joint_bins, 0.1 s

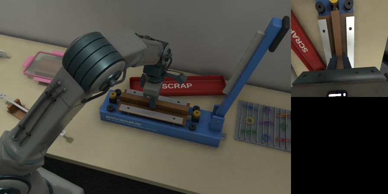R joints 49 36 40 104 -30 51 -98, 532 -174 101, 0 -1 -100, -98 -20 0, 19. Torso joints 497. Base. Camera -138 -466 951, 60 29 -75, 45 -89 2

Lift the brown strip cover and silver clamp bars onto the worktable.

129 127 129 127 129 130 127 34 128 128 128 128
